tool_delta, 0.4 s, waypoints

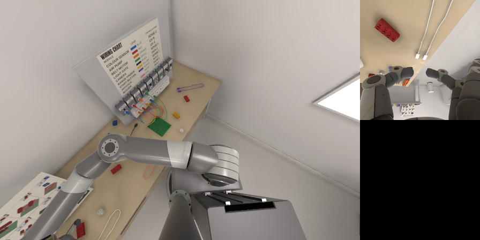R -488 789 -295, -3 90 -43, 97 -8 -22, 27, tips 0 -26 158, 30 123 158, 0 24 160, -30 124 157. Base. Head -4 62. Camera 923, 0 88 47, 100 0 0

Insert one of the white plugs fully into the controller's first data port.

R474495554498499493500t500500500i500501499m500500500r500500500 B500500500 E501500
